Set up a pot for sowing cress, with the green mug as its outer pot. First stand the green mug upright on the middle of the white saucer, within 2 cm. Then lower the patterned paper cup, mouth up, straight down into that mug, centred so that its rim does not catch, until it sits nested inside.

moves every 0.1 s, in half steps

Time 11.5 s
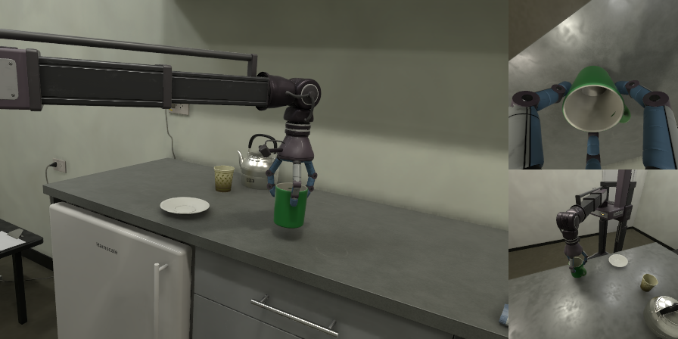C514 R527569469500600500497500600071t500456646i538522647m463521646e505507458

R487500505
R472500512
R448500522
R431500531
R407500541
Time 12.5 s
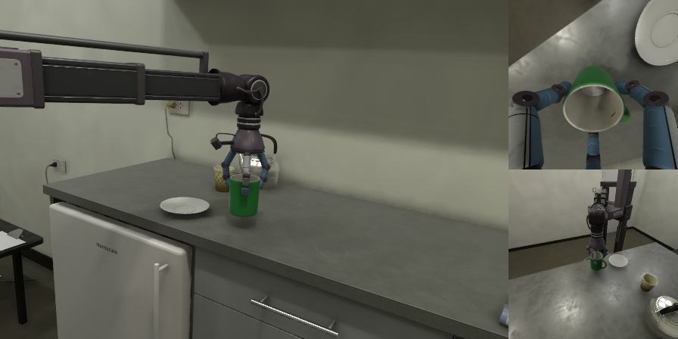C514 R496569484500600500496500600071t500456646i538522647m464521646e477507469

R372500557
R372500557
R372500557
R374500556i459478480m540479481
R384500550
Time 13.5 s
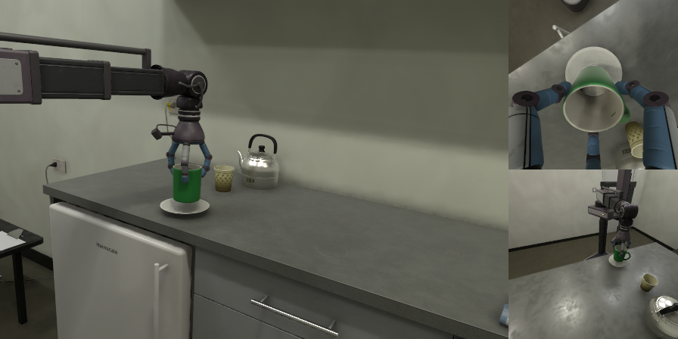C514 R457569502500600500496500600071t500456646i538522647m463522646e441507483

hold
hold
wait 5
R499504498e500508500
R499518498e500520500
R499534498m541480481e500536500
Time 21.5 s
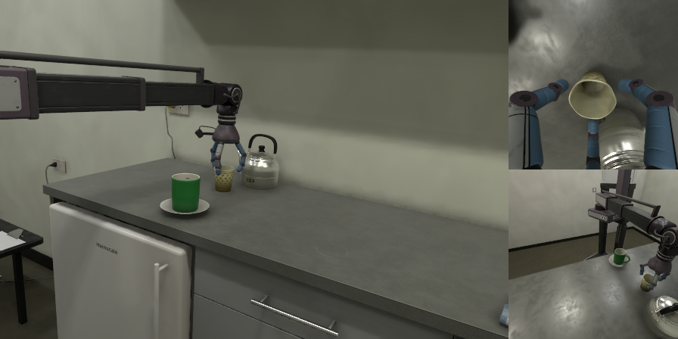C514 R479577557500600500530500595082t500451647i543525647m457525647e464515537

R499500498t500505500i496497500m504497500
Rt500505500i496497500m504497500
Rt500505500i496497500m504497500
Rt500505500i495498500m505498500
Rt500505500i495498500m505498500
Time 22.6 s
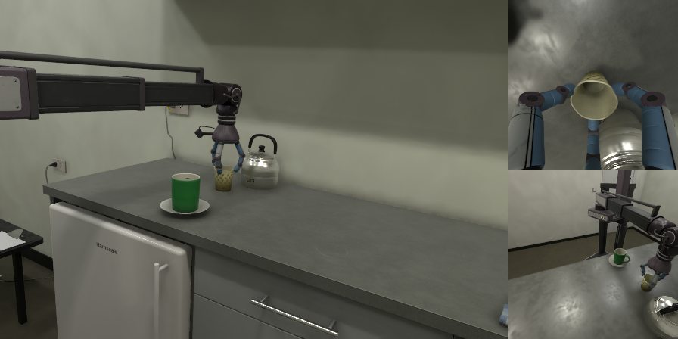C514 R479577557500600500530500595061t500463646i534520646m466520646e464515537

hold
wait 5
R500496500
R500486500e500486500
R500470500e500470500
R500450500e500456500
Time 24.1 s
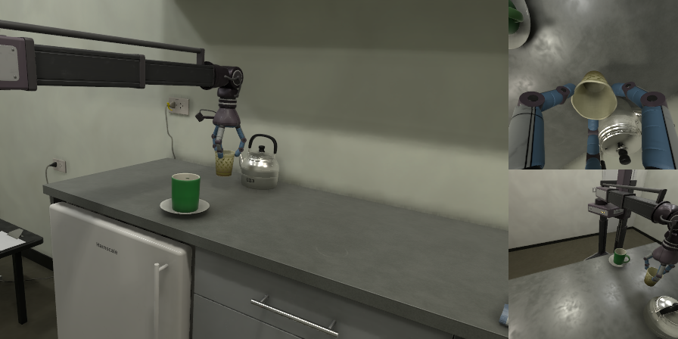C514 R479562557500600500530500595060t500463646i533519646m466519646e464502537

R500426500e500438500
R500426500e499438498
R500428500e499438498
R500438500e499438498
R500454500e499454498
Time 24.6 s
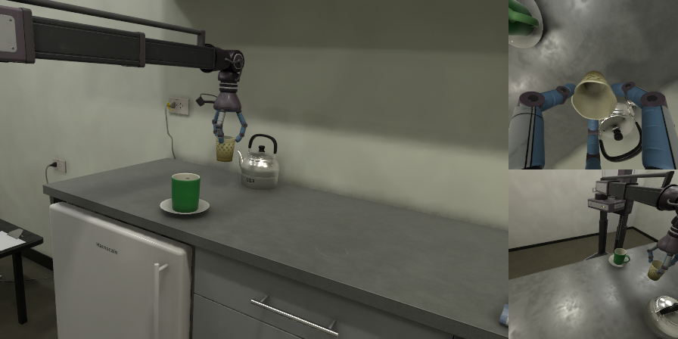C514 R479550557500600500530500595060t500463646i533519646m466519646e464489537

hold
hold
hold
Ri497499500m505498500
hold
hold
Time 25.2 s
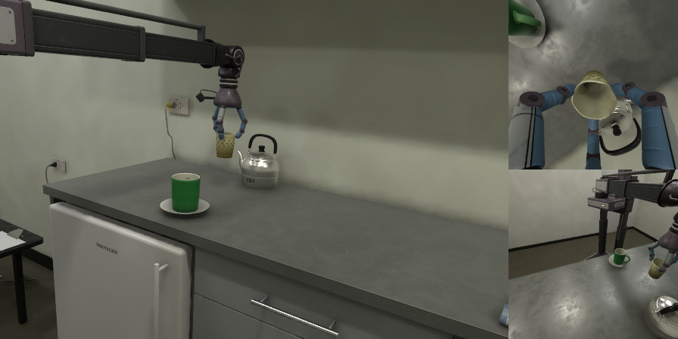C514 R479548557500600500530500595060t500463646i533519646m467520647e464486537

R495498487
R489498474
R482498451
R473500435
R467500414
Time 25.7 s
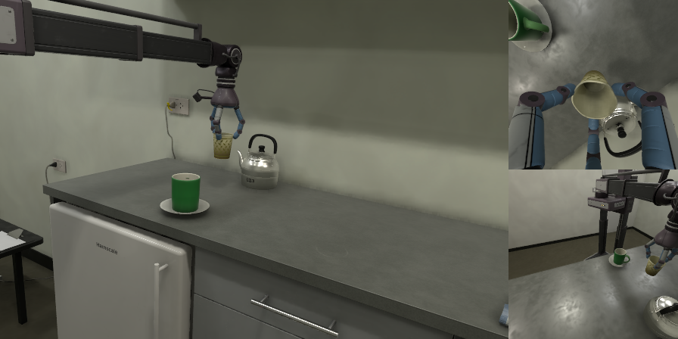C514 R477547551500600500530500595060t500463646i533520646m467520647e461486531

R460500399
R456500388
R454498384
R455498382
R453500382
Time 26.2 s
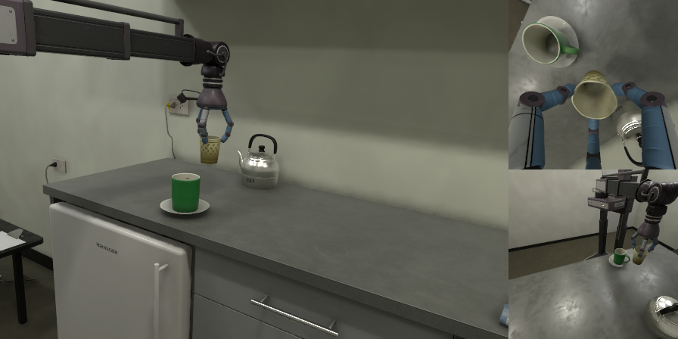C514 R469548533500600500530500595060t500463646i533520646m467520647e452486511

R453500382
R454500384
R459500395
R464500408
R472500429
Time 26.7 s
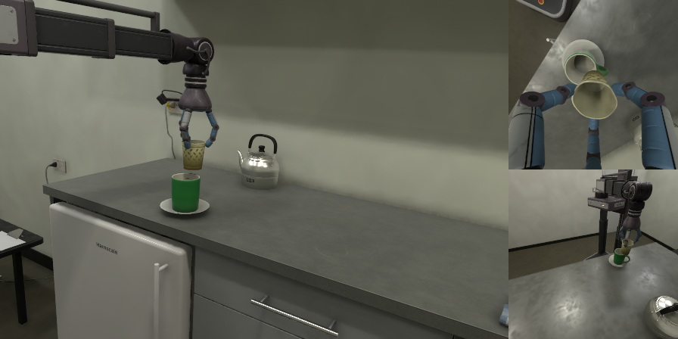C514 R459548509500600500530500595060t500463646i533520646m467520647e443486490

R479500446
R488500468
R494500483
Ri496499500m503497499
hold
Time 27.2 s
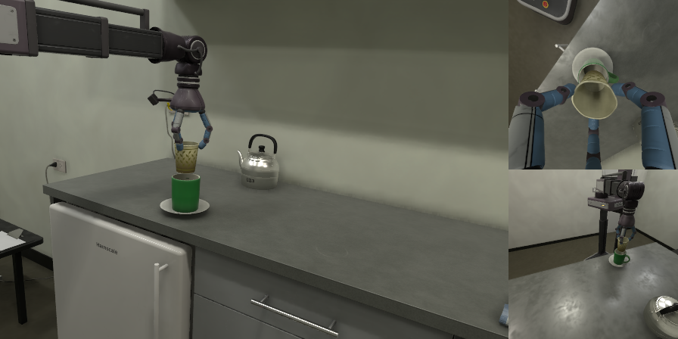C514 R456548502500600500530500595059t500463646i533520646m467520647e440486483

hold
hold
R500508500e500508500
R500524500e500524500
R500544500e500542500
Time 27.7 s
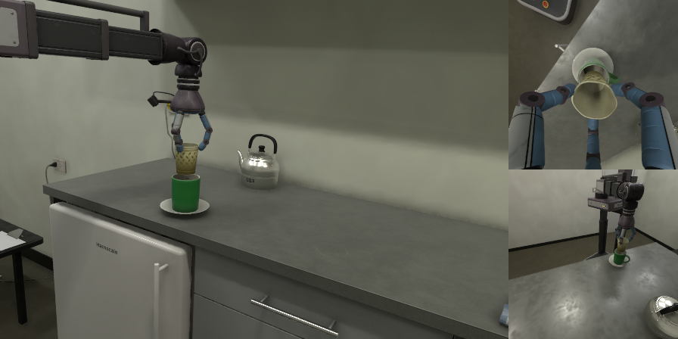C514 R456549502500600500530500595059t500463646i532520647m467519647e440487483

R500562500i497497499m504498499e500554500
R500574500e500560500
R500576500e500562500
R500574500e500562500
R500570500e500562500
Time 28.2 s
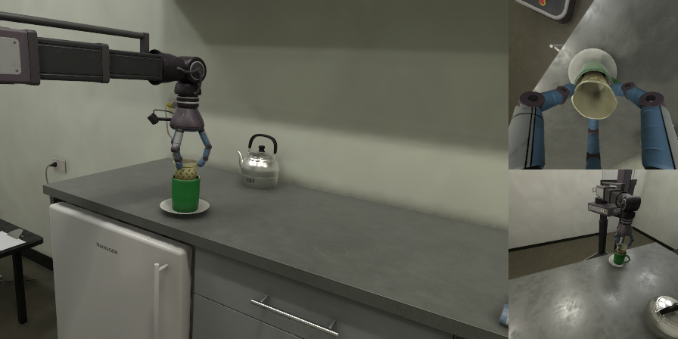C514 R456560502500600500530500595059t500463646i533519647m467519647e440499483

R500558500e500558500
hold
hold
hold
hold
Rt500502500i498499499m503498499
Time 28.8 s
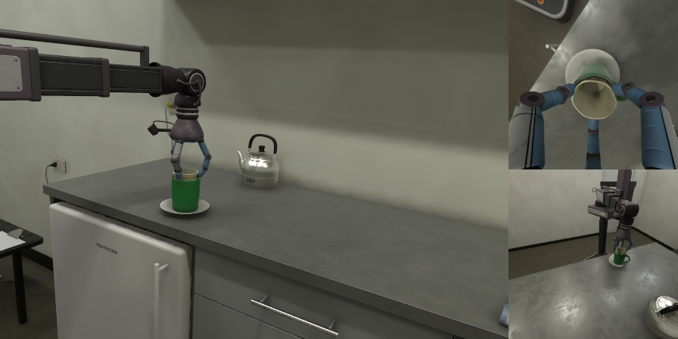C514 R456568502500600500530500595059t500463646i533519647m467519647e440506483

Rt500501500i499500500m501499500
Rt500499500i501500500m499500500
Rt500499500i501501500m499501500
Rt500498500i502501500m498501500
Rt500497500i502501500m498501500
Rt500494500i505503500m495503500
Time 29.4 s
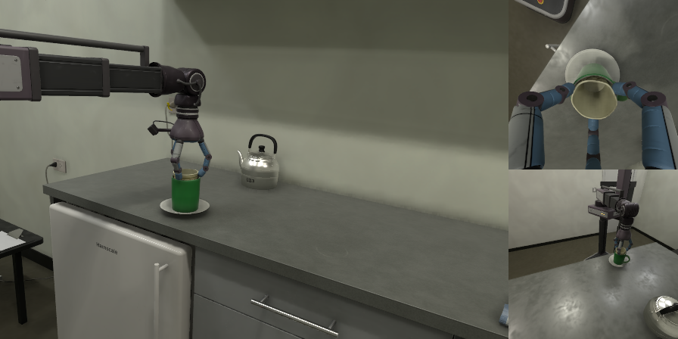C514 R456568502500600500530500595063t500461647i535520647m465520647e440506483

Rt500489500i509505500m491505500
Rt500489500i510506500m490505500
Rt500492500i507504500
hold
Rm499501500
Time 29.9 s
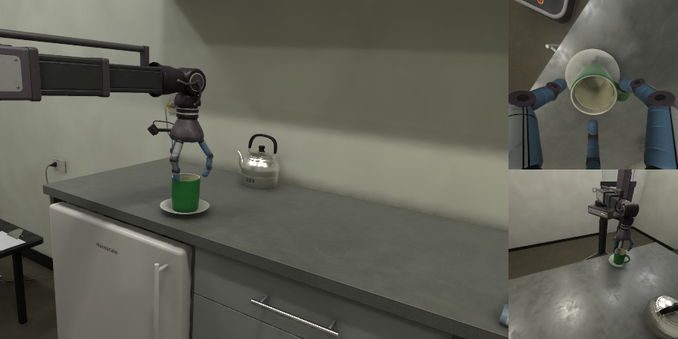C514 R456568502500600500530500595088t500448647i545526647m455526647e440506483

hold
hold
R500496500
R500484500e500484500
R500464500e500466500
R500444500e500450500
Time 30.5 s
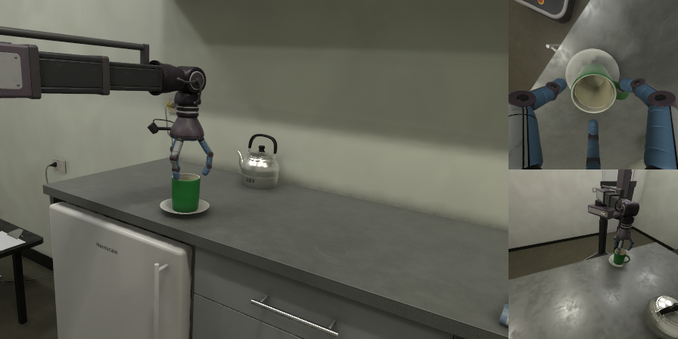C514 R456566502500600500530500595089t500447647i545526647m455526647e440504483

R500430500e499442498
R500426500e499438498
R500428500e499438498
R500436500e499438498
R499454498e499454498
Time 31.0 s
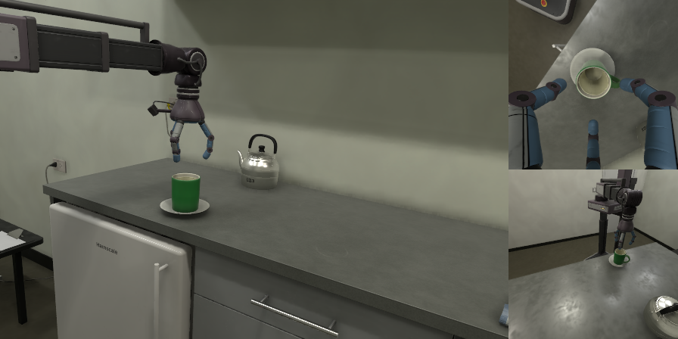C514 R456553502500600500530500595089t500447647i545526647m455526647e440492483

hold
hold
hold
hold
hold
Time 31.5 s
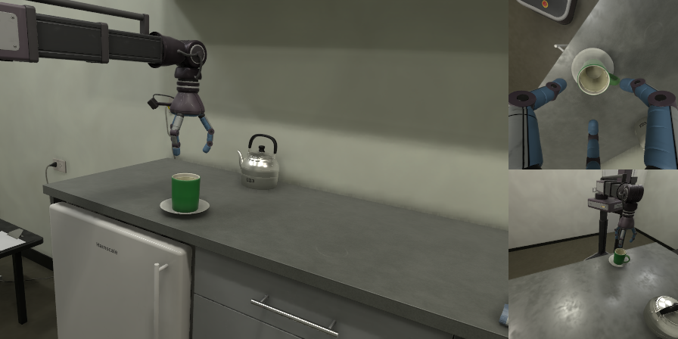C514 R456550502500600500530500595089t500447647i545526647m455526647e439489483

hold
hold
hold
hold
hold
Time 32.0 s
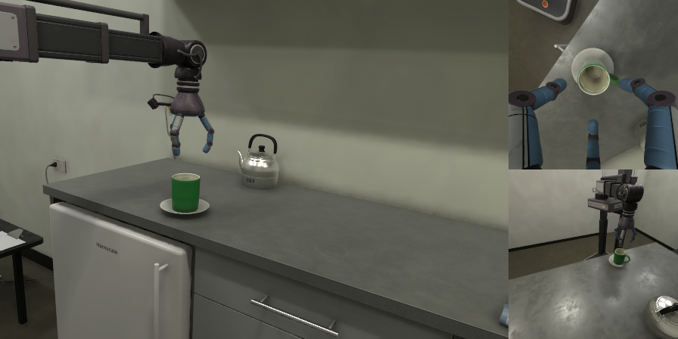C514 R456550502500600500530500595089t500447647i545526647m455526647e439489483

done
